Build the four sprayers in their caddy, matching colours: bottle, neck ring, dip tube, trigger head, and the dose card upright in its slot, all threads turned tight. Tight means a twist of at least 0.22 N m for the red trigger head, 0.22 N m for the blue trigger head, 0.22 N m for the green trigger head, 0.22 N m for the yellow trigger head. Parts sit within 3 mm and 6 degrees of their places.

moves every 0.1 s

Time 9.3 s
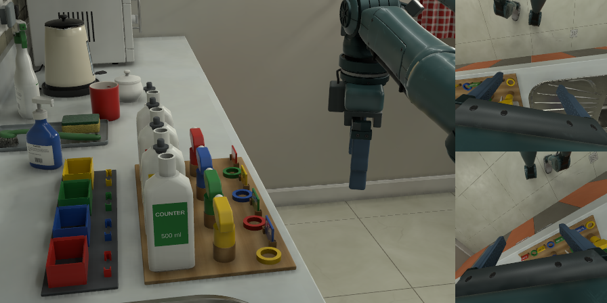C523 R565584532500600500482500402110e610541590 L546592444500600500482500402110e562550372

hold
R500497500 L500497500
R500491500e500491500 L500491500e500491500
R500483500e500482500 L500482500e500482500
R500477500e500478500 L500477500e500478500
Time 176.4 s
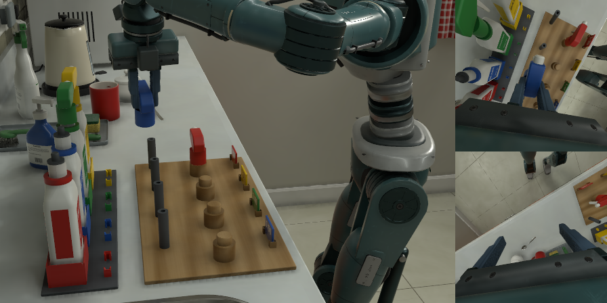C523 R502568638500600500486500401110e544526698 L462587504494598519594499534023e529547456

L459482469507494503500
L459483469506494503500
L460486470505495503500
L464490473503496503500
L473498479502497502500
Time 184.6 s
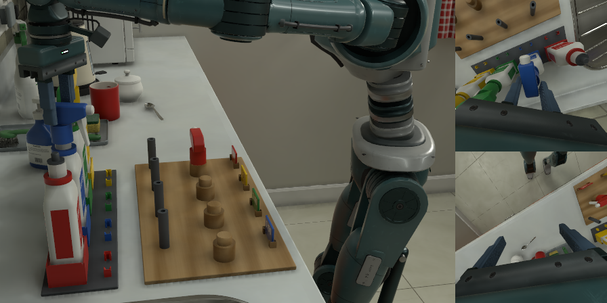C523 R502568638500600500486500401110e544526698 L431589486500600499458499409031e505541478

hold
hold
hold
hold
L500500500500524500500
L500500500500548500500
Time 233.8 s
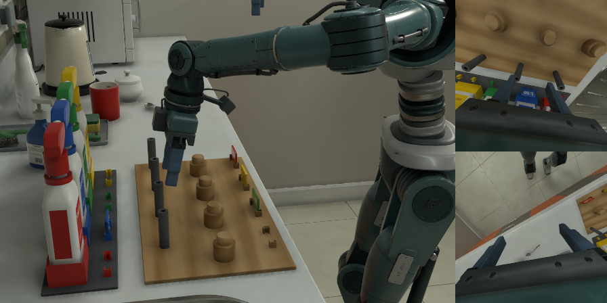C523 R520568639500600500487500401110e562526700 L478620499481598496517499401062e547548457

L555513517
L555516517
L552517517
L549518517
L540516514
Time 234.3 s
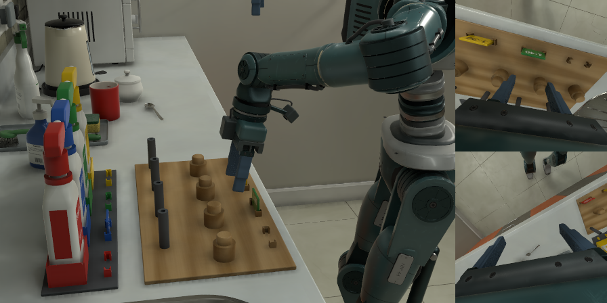C523 R520568639500600500487500401110e562526700 L507628508481598496517499401062e559553452

L528511510
L514506505
hold
L500500500
hold
L500501500
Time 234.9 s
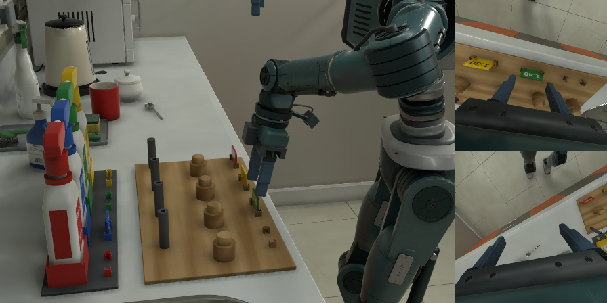C523 R520568639500600500487500401110e562526700 L515631511481598496517500401062e560554451

L499506500
L499512500e494499501
L500515500e492499502
L500515500
L500511499
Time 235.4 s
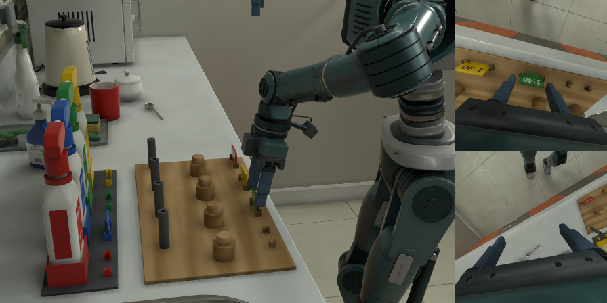C523 R520568640500600500487500401110e562526700 L515637511481598496517500401062e557554452

L500507500500499500500
hold
hold
hold
L501500500500500500460
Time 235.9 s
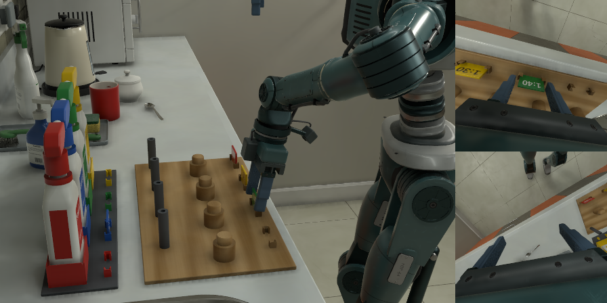C523 R520568639500600500487500401110e562526700 L515639511481598496517500402062e556554452

L500500500500500500460
L500500500500500500460
L500500500500500500460
L500500500500500500490
L500500500500500500490
L500500500500500500490
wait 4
L500485500
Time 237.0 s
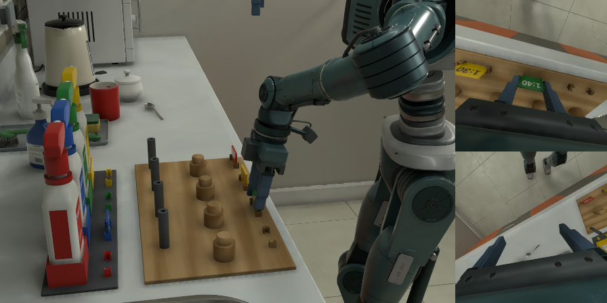C523 R520568639500600500487500401110e562526700 L515639511481598496517499402049e556554452

L498471500
L490466502
L480468505
L465472508
L452477510
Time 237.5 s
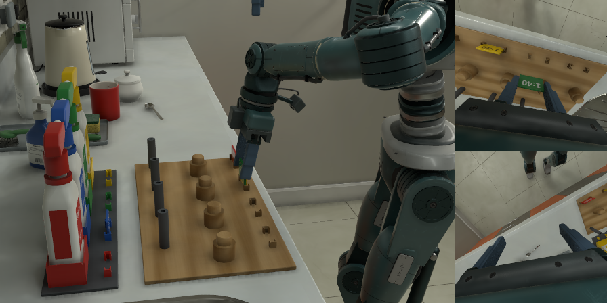C523 R520568639500600500487500401110e562526700 L506622513481598496517499402049e554551453

L445481512
L442486512
L441494510e463491527
L440503508e465494529
L440512504500501501500
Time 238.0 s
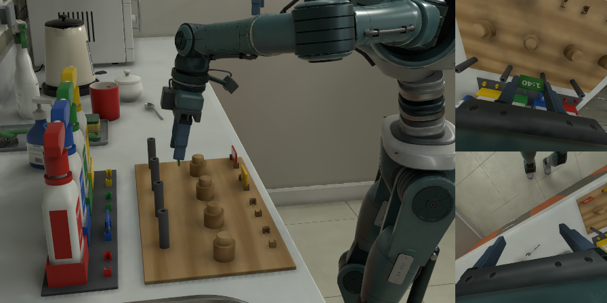C523 R520568639500600501487500401110e562526700 L473617518482598496518499402049e533545468

L443522500
L446528497
L449530496
L460527496
L473521497
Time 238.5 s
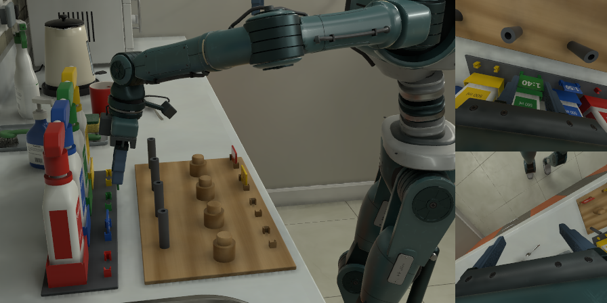C523 R520568640500600500487500401110e562526700 L445631517482598496517499401049e518554486

L486512497
hold
hold
hold
L500504499
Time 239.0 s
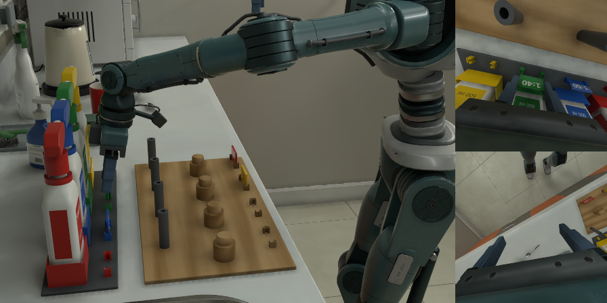C523 R520568639500600500487500401110e562526700 L442634517481598495517499401049e516556489

L500508499
L501510500
L501510500
L500510500
L500509500
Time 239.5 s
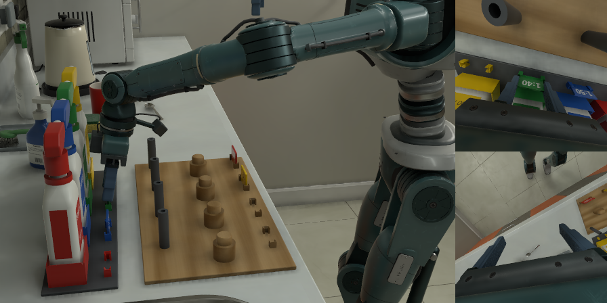C523 R520568639500600500487500401110e562526700 L442639517481598495517499401049e516559490

L500505500
hold
hold
L500500499500500500513
hold
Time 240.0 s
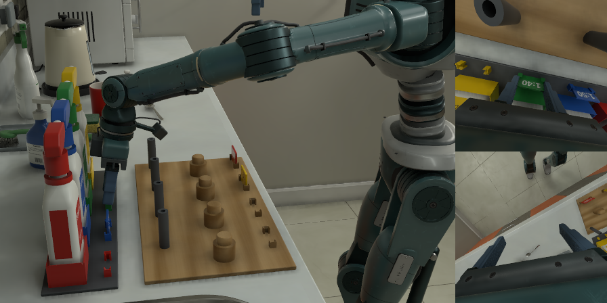C523 R520568639500600500487500401110e562526700 L442640516481598495517499401053e516560490

L500500500
hold
hold
hold
L500487500
L501474500
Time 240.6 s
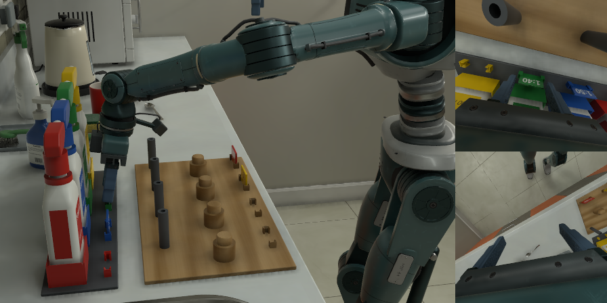C523 R520568639500600500487500401110e562526700 L442636517481598495517499401062e516559489

L507469503
L517469507
L530470511e512478480
L542473515e516477477
L550482518e517486477
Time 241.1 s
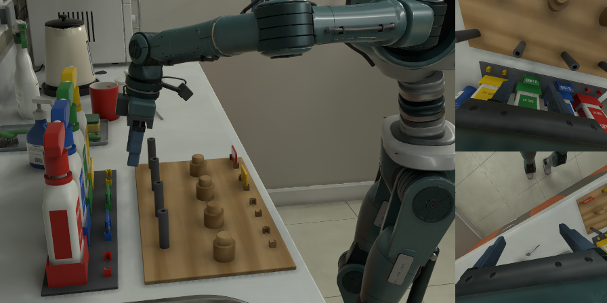C523 R520568639500600500487500401110e562526700 L457620523480598495517499401062e522548480

L554493518e516493480
L554503517e513497485
L556509517
L556514517
L555517516
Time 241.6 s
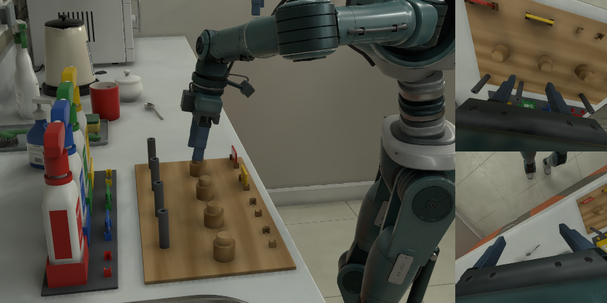C523 R520568639500600500487500401110e562526700 L488623532480598496517499401062e529547471

L553518515
L550518514
L540515511
L528511509e496504503
L515506505e496500505
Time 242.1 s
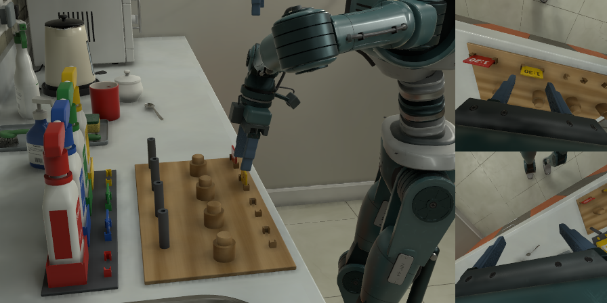C523 R520568639500600500487500401110e562526700 L510631539481598496517499401062e529551471

hold
L500500500
hold
L500501500
L500507500
L501513499500499500500
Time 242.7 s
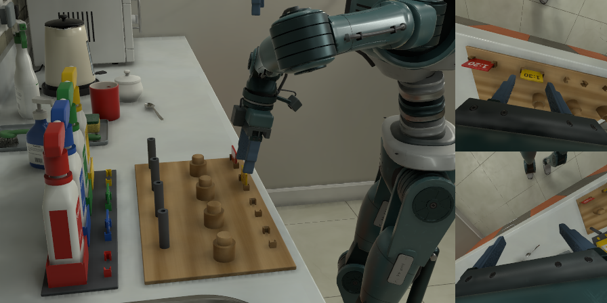C523 R520568639500600500487500401110e562526700 L510633539481598496517499401062e529551472

L500515499
L500515499
L500511500
L500507500
hold
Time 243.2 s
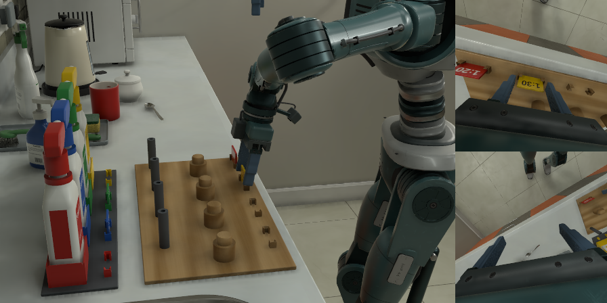C523 R520568639500600500487500401110e562526700 L510639538481598496518499402062e528555472

hold
L500500500500500500460
L500500500500500500460
L500500500500500500460
L500500500500500500460
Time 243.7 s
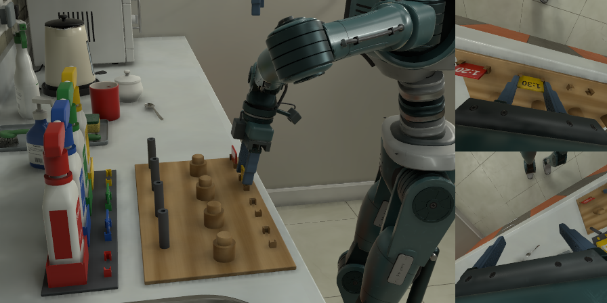C523 R520568639500600500487500401110e562526700 L510639538481598496518499402049e528555472

L500500500500500500490
L500500500500500500490
L500500500500500500490
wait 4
L500487500
L498474501
L488471503
L476473506
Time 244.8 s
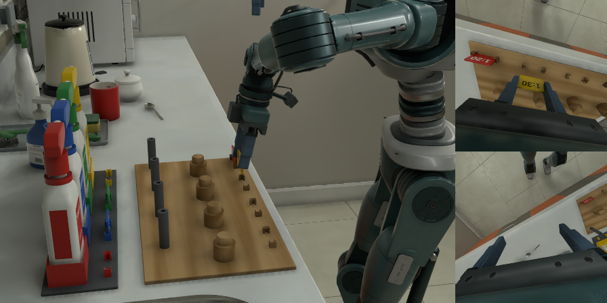C523 R520568639500600500487500401110e562526700 L506629539481598496518499402049e529551472

L462474509
L451476511e487486517
L445480512e484488522
L443484511e483492525
L442492509
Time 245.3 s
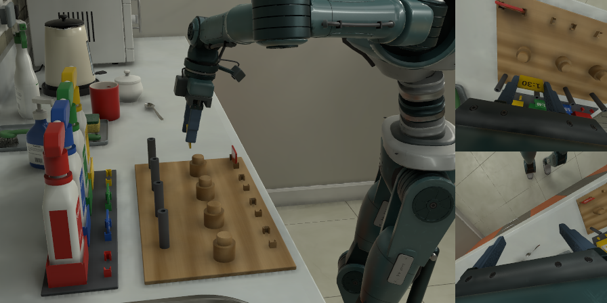C523 R520568639500600501487500401110e562526700 L477618545482598496518499402049e521544482

L440499508
L441509505
L442517502500501501500
L446526498
L452531495
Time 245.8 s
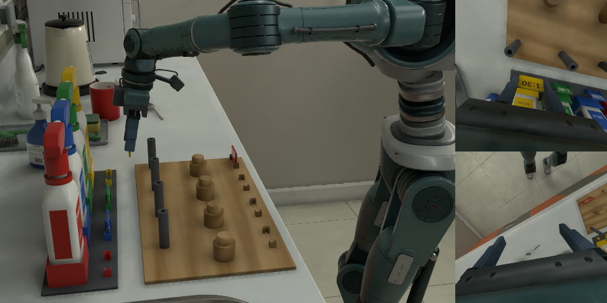C523 R520568639500600501487500401110e562526700 L446626546482598496517499401049e512551500

L463529495
L475522496
L487512497
L496505498
hold
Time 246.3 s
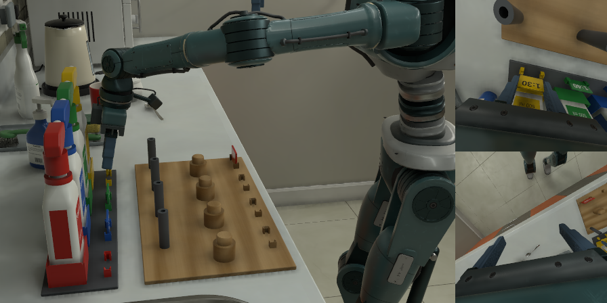C523 R520568639500600500487500401110e562526700 L436634545481598495517499401049e509560511

hold
L501504500
L501507500
L501509500
L500511500
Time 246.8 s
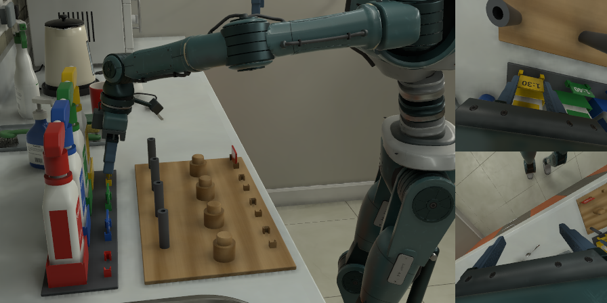C523 R520568639500600500487500401110e562526700 L437637544481598495517498401049e509561511

L500511500
L500509500
hold
L500502500
hold
hold
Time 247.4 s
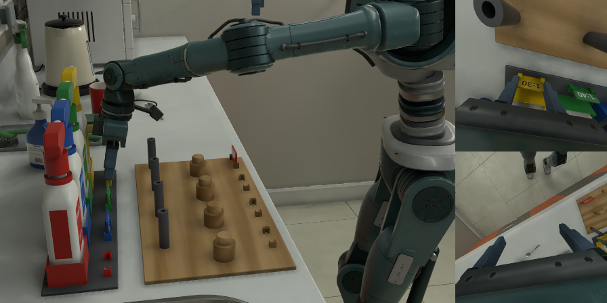C523 R520568639500600500487500401110e562526700 L437640544481598495517498401049e509563512

L500500500500500500513
hold
hold
L500500500
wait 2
L500487500
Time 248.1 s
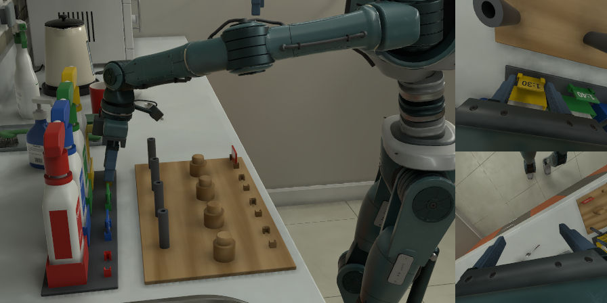C523 R520568639500600500487500401110e562526700 L437640544481598495517498401062e509563512

L502473500
L507466501
L515467503
L529470507
L542475511e507475475
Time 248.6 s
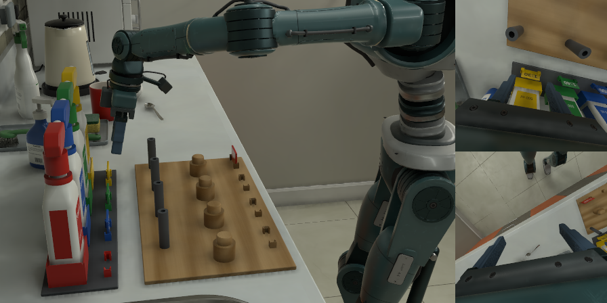C523 R520568639500600500487500401110e562526700 L444624546480598495517499401062e511552502

L550484514
L554495516
L556505517
L555511518
L554515518
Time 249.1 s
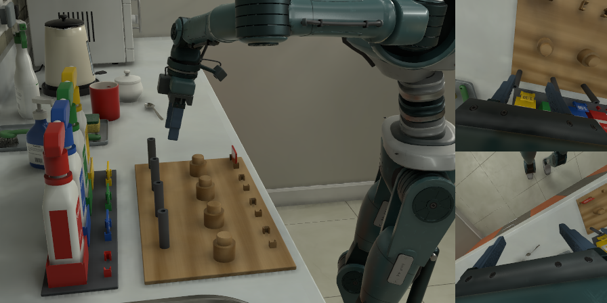C523 R520568639500600500487500401110e562526700 L473621555480598496517499401062e515546493

L554518519
L553518519
L551516518
L541513514
L528510510
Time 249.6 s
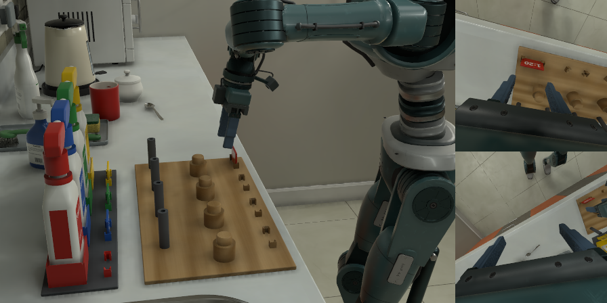C523 R520568640500600500487500401110e562526700 L501630565480598496517499401062e513550497

L515506505
hold
hold
hold
L499506500
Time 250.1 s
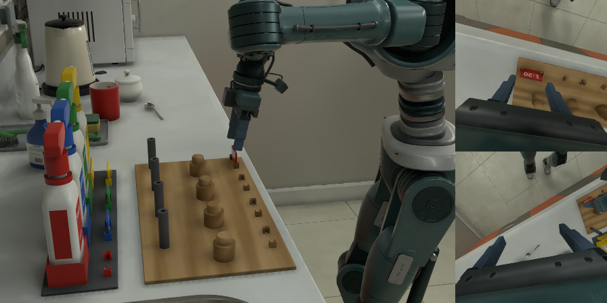C523 R520568639500600500487500401110e562526700 L504631566481598496517499401062e512551499

L499512500
L500515500e498505505
L500515500
L500511500
L500506500
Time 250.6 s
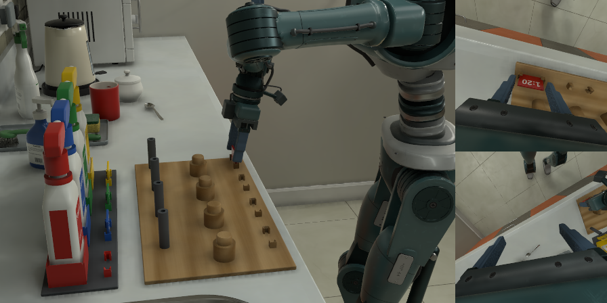C523 R520568639500600500487500401110e562526700 L504638566481598496517499401062e512554500

L500503500
hold
hold
L500500500500500500460
L500500500500500500460
L500500500500500500460
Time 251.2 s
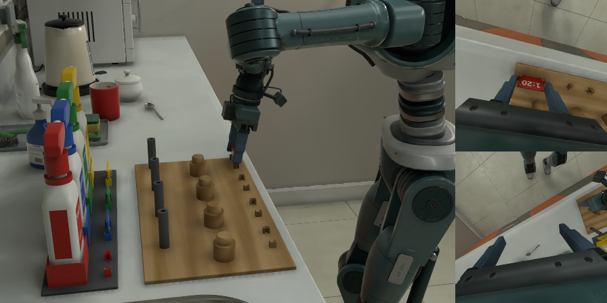C523 R520568639500600500487500401110e562526700 L504639566481598496517499401052e512555500

L500500500500500500460
L500500500500500500490
L500500500500500500490
L500500500500500500490
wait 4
L500488500
L499476499
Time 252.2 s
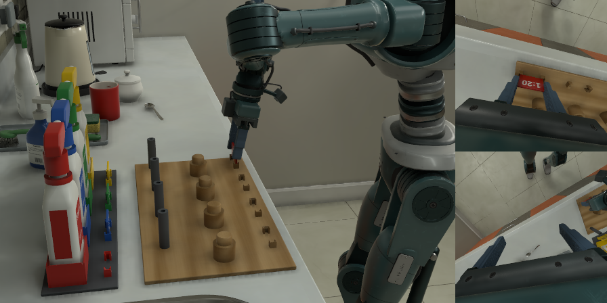C523 R520568639500600500487500401110e562526700 L504635566481598496517499401049e512554500

L496474492
L492477483
L485478470
L480479459
L478481453
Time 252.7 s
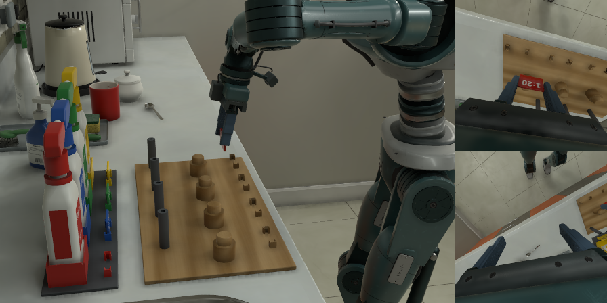C523 R520568639500600500487500401110e562526700 L497623551481598496517500401049e519546485

L477484451
L476487450
L476489451e527495471
L475491450
L475493449
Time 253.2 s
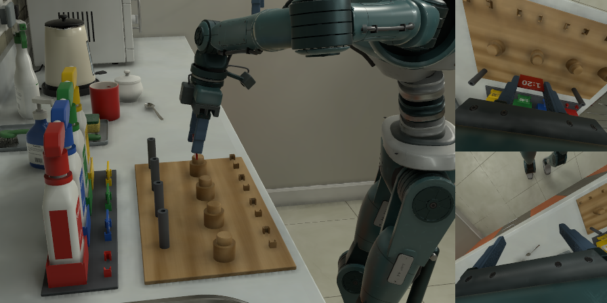C523 R520568640500600500487500401110e562526700 L483616523481598496517500401049e534544467

L475495450
L475497450
L474501450
L474505450
L475510450e504502497
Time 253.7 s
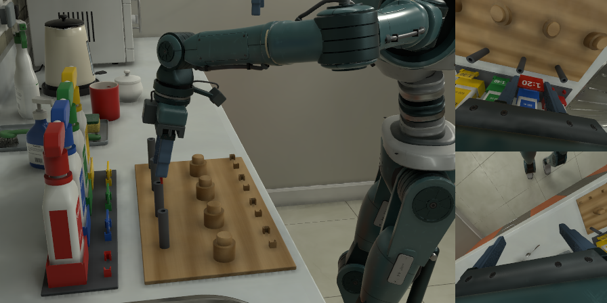C523 R520568639500600500487500401110e562526700 L470617495481598496517499401049e542547460

L475515451500500500500
L475519453
L476523455
L477525456
L479524459
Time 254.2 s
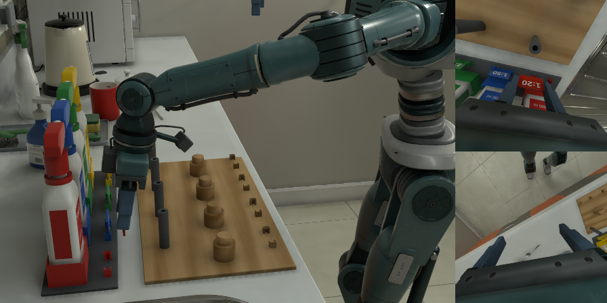C523 R520568639500600500487500401110e562526700 L457629469482598496517499401049e538551463

L483520468
L488515478
L493507490
L497502498
hold
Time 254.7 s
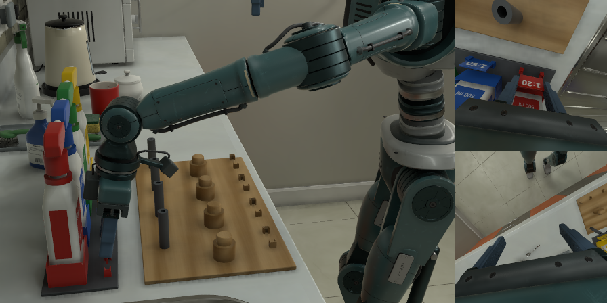C523 R520568640500600500487500401110e562526700 L452634460482598496517499401049e533556467

hold
L500503501
L500506501
L500509501
L500510501
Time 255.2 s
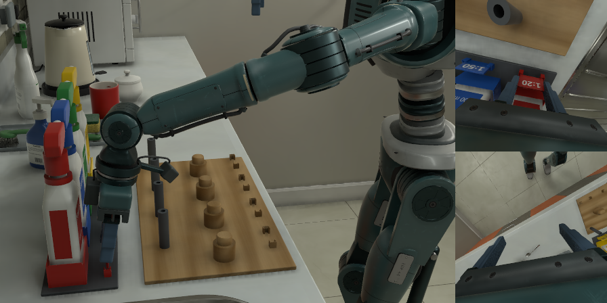C523 R520568639500600500487500401110e562526700 L452637461482598496517499401049e533557468

L500510501
L500508501
L500505500
hold
hold
L500501500500500500513
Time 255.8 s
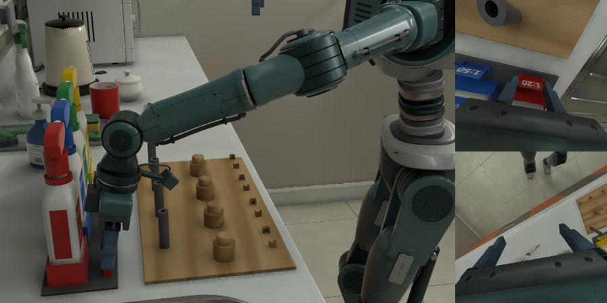C523 R520568640500600500487500401110e562526700 L452640461482598496517499401049e532559468

hold
hold
hold
hold
hold
L500487500500500500540
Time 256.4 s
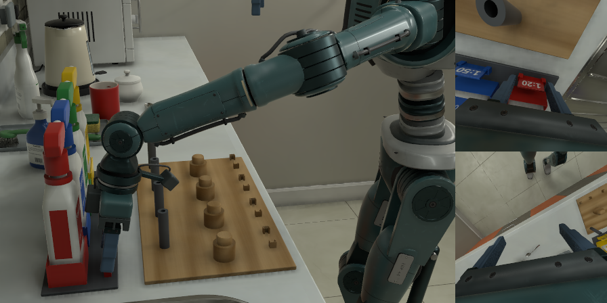C523 R520568639500600500487500401110e562526700 L452640461482598496517499401062e532559468

L501475500500500500540
L508469504500500500539
Re500500499 L516467509e520480483
L526466516
L534466523
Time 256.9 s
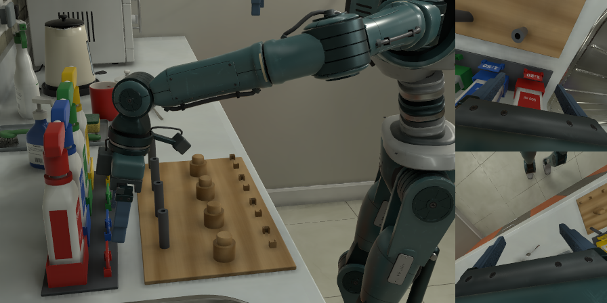C523 R520568639500600500487500401110e562526700 L459623465481598496517499401107e541550461

L537468527
L538469530
L537470530
L536471528
L529477523
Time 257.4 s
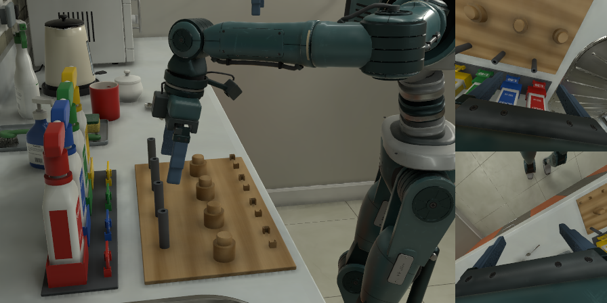C523 R520568639500600500487500401110e562526700 L479606481481598496517499401110e558548452

L520484516
L511492508
hold
L500500501
hold
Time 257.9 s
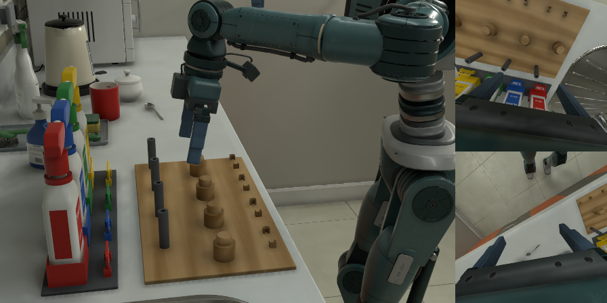C523 R520568639500600500487500401110e562526700 L485601486481598496517499401110e560548451

hold
hold
hold
hold
hold
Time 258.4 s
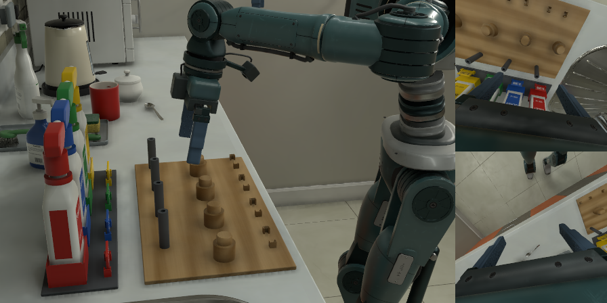C523 R520568639500600500487500401110e562526700 L485601486481598496517499401110e560548451

hold
hold
hold
hold
hold
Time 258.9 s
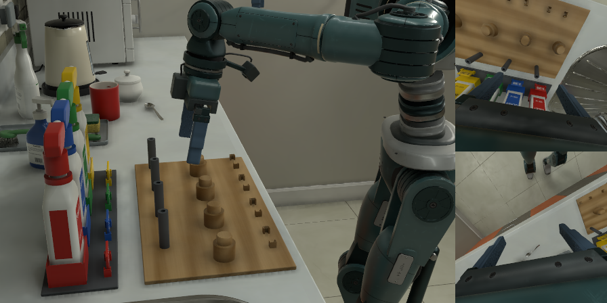C523 R520568639500600500487500401110e562526700 L485601486481598496517499401110e560548451

done
